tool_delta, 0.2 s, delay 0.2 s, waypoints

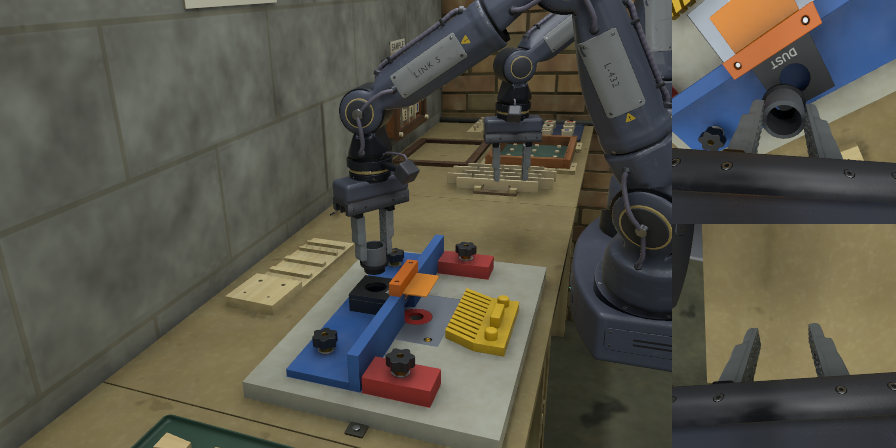R 345 371 1222, 0 100 -1, -99 1 14, 46. L 37 378 885, 0 100 0, -87 0 -49, 37. Base. Camera 503, -2 35 94, 100 6 0

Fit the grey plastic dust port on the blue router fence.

R500500500500500500500 L520512513500500499491 B500500500
